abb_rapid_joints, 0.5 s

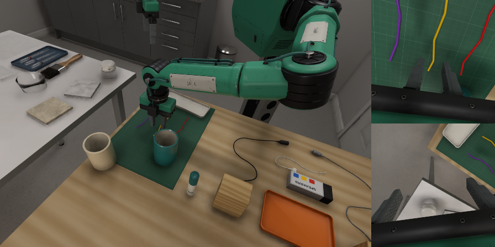R joints 94 17 -84 91 -86 98 -105, 578 2 1053, 0 0 -100, 0 100 0, 110. L joints 87 47 -105 94 86 -73 99, 610 277 840, -1 1 -100, -77 63 1, 30. Torso joints 622. Camera 732 781 1365, -30 -65 -70, -94 32 10
T_ROB_R: MoveAbsJ [94.4,16.9,-83.5,91.1,-85.8,97.6,-105.2], vmax, fine, tool0;
T_ROB_R: g_MoveTo 110.0;
T_ROB_L: MoveAbsJ [87.0,46.5,-105.2,94.5,86.2,-73.4,99.5], vmax, fine, tool0;
T_ROB_L: g_MoveTo 29.9;
Set_torso [621.7];

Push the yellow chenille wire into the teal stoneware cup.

T_ROB_L: MoveAbsJ [86.1,46.3,-105.3,94.0,85.6,-72.6,99.4], vmax, fine, tool0;
